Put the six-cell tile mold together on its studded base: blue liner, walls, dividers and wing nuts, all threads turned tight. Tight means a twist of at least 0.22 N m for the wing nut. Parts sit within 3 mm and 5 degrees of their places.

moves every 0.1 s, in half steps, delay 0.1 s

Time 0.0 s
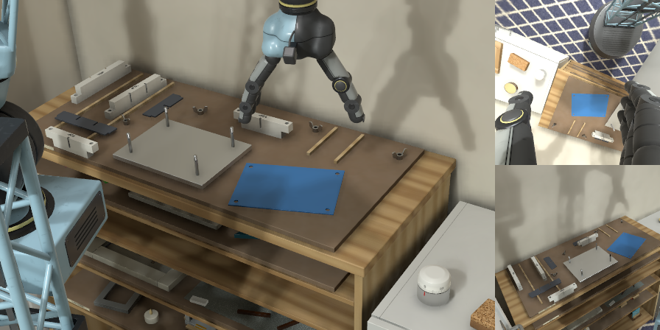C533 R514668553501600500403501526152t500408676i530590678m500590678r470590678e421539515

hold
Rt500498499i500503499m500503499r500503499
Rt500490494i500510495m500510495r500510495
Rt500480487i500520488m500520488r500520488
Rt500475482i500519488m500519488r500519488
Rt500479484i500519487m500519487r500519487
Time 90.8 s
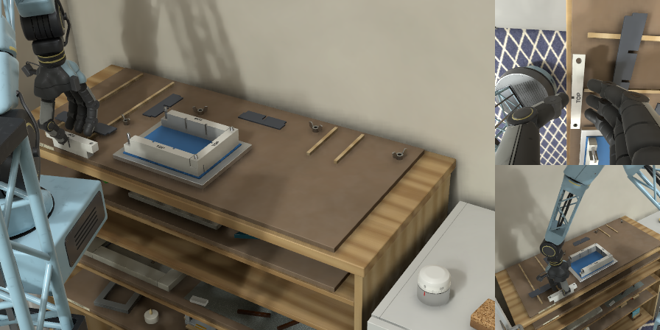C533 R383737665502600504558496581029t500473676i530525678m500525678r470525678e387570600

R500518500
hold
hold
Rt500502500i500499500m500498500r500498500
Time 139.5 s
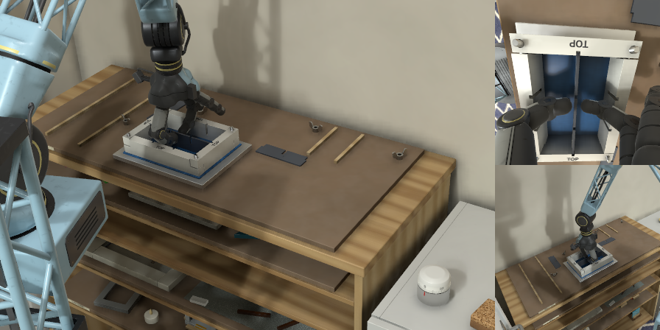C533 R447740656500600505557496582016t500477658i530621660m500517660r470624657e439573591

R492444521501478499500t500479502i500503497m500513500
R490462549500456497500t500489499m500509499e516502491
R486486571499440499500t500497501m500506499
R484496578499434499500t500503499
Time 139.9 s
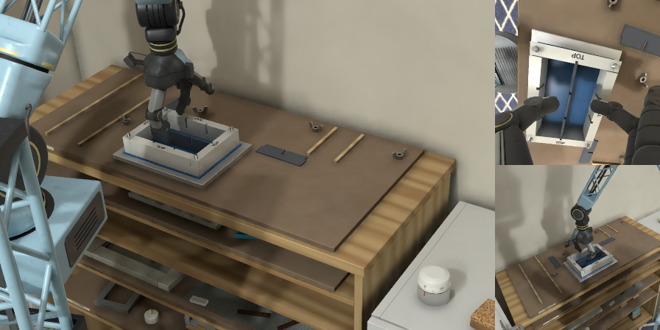C533 R445730662501600505537495593050t500458659i530621661m500532661r470624657e439569586

R482500580499432499500t500505499i500503497
R482500580499430499500t500504498
R482500580499430499500
R482500580499432499500i500503497
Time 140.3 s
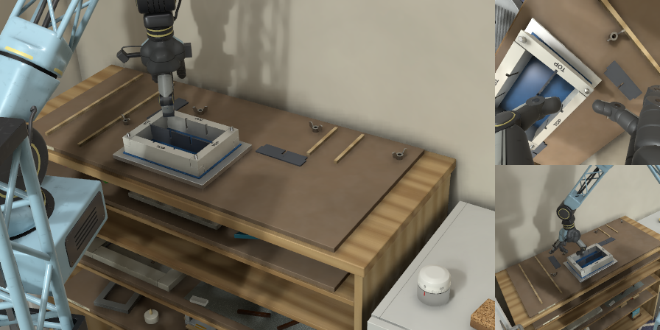C533 R441730679499600503487497599049t500462658i530619662m500534660r470624657e446579593

R481500578499432499500
R481502578500430500500i500503497
R483504571500430500500i500503497e525562534
R488512562500434500500i500503497
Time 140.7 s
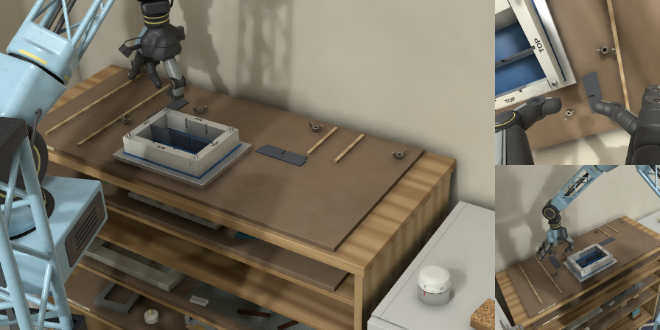C533 R437730695499600501440498580048t500463658i530617663m500534660r470624657e450591601

R491534548500456500500
R491554532500480500500i500505496
R493542517
R498516504
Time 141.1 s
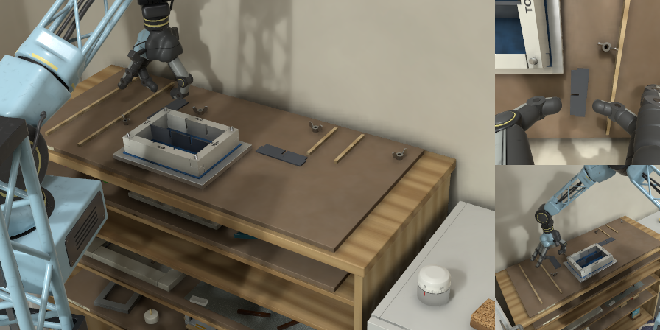C533 R435738704498600500421499561048t500463658i530617664m500534660r470624657e453604609

Ri500505496
Ri500505496
R500504500
R500524500
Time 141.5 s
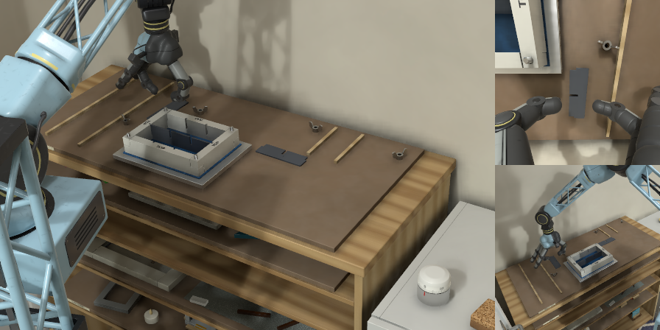C533 R435739705499600501421498561048t500463658i530623658m500534660r470624657e453605609

R500546500503500500500
R501550501i500502498
R500538500
R499524501
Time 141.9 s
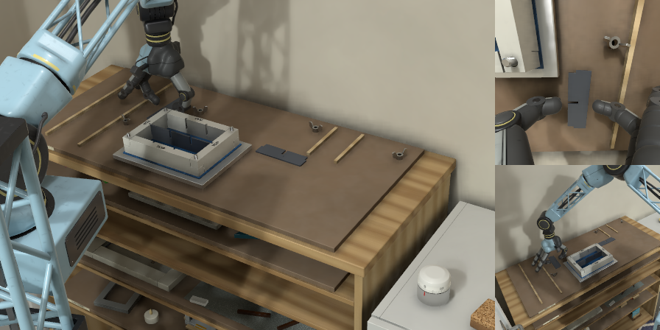C533 R436747705498600501421498561048t500463658i530623659m500534660r470624657e453609611

R499522501
R500514500i500503497
hold
Rt500503501i500502498m500497501
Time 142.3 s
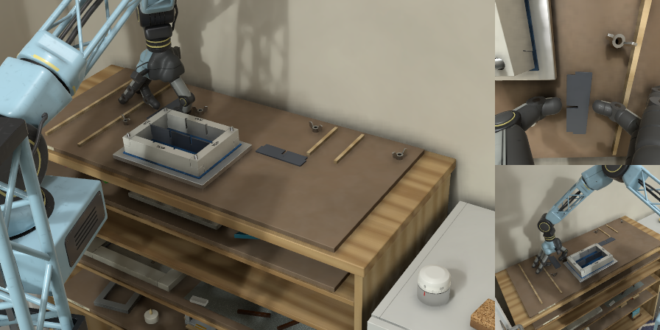C533 R435750705499600502421498561048t500463657i530623659m500534660r470624657e452611613

Rt500507501m500493501
Rt500510501m500490501
Rt500501501m500498500
Rt500502500i500501499m500496499r500497502
Rt500503499i500497503m500493497r500493506
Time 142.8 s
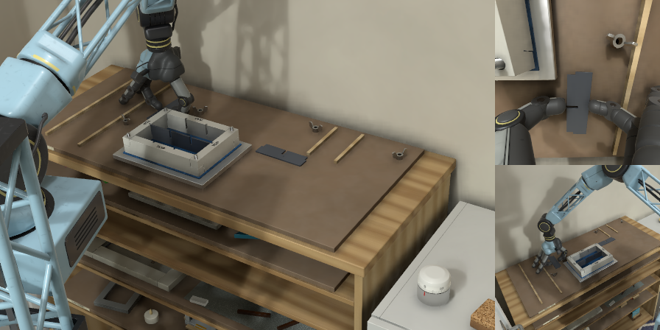C533 R435750705499600502421498561034t500470657i530622660m500527660r470624657e452611613

Rt500504500i500493506r500493506
Rt500504500i500491507m500494498r500492506
Rt500504500i500491507r500492506
Rt500505499i500491506r500492506
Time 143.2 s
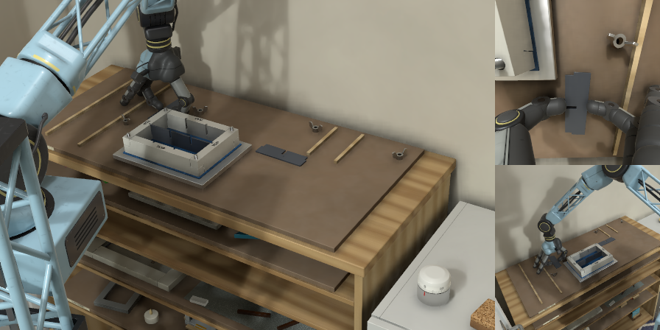C533 R435750705499600502421498561031t500470657i530618663m500524658r470618663e453611613

Ri500492506m500494499r500492505
R501488499t500505499r500492505
R501454499t500505499i500492505m500493498r500492505e499476487
R502420496t500506498i500495503m500492497r500492505e499456477
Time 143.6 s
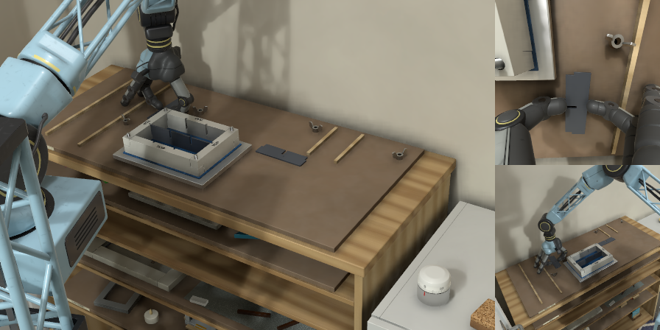C533 R435749705497600503421496561030t500471657i530613667m500524660r470612667e453610612

R505404490t500506498i500498501r500492505e499444469
R522416470i500495503r500492505e508442458
R543444443500498500500i500494503r500492504e523442442
R565468416e537444430
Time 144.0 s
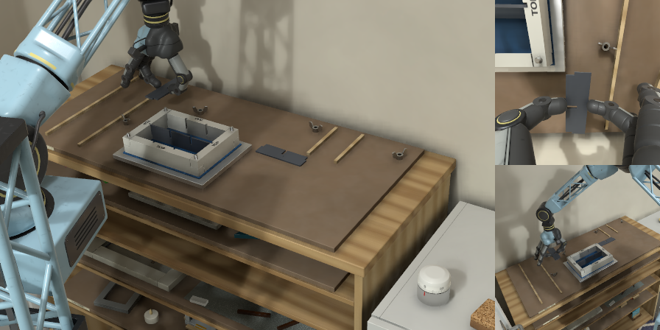C533 R437732702499600502421497561030t500472658i530607671m500525660r470602673e454599605

R573480404501496499500i500496502e542446423
R574486400501496499500i500495502r500497501e542450420
R574486400501496499500e538454419
R576486398500496500500
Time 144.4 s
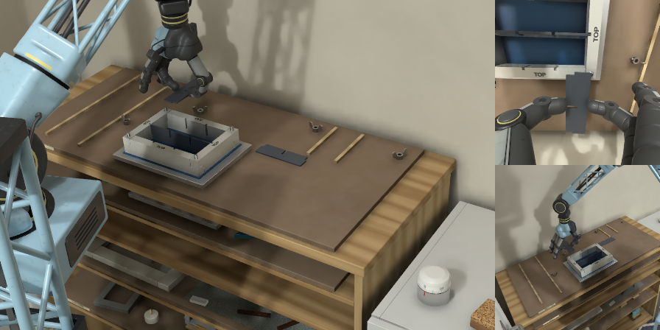C533 R451726683500600504419497559030t500472658i530600674m500525660r470596676e462587589

R576486398500496500500i500497501
R559490421
R528496462
R505500493
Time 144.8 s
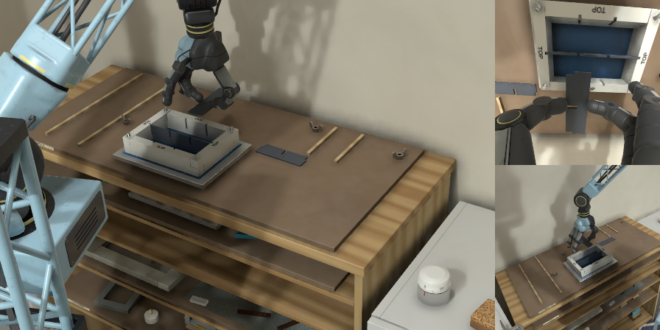C533 R466723663500600505418497557030t500472658i530595676m500525660r470594676e468579572

R498500504499500499500
hold
hold
R496516493
